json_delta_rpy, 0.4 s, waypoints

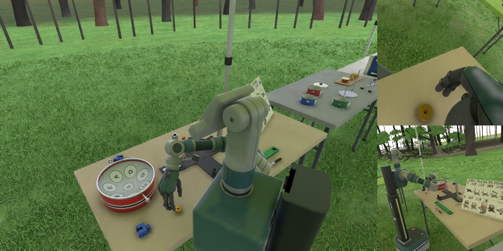R 329 -125 59, -18 -2 -98, -12 99 0, 59, tips 15 10 124, 24 84 126, 6 84 125, -10 40 66, -21 39 60. Base. Camera -58 400 822, 44 -73 -52, -86 -51 -1

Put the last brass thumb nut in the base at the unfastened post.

{"arm": {"position": {"x": -8.1, "y": 0.8, "z": -35.7}, "grip": 0.45, "thumb": {"thumb_x": 0.1, "thumb_y": 7.0, "thumb_z": 0.5}, "index": {"index_x": 0.0, "index_y": -8.2, "index_z": 0.0}, "middle": {"middle_x": 0.0, "middle_y": -8.8, "middle_z": 0.0}, "ring": {"ring_x": 0.0, "ring_y": -0.1, "ring_z": 0.0}, "little": {"little_x": 0.3, "little_y": -0.1, "little_z": -0.3}}, "base": {"forward": 0.0, "left": 0.1, "turn_left": 0.0}}
